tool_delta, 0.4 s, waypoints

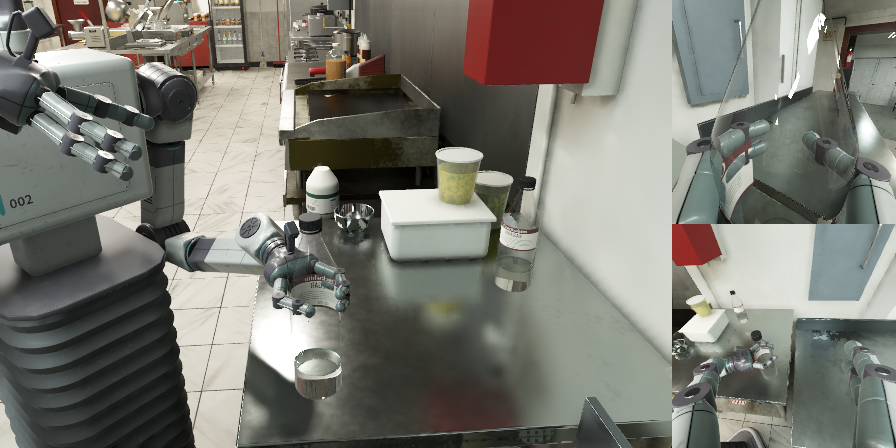R -222 153 555, 84 51 18, 20 1 -98, 126, tips 0 -75 146, 12 74 147, -12 74 147. L -20 439 660, 51 5 -86, -86 0 -51, 35, tips 0 28 143, 12 -23 144, -12 -24 144. Camera 648, 0 42 91, 100 1 0

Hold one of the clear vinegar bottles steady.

R500500500500500500500 L483515521500499500485t500474491i500519495m500520494
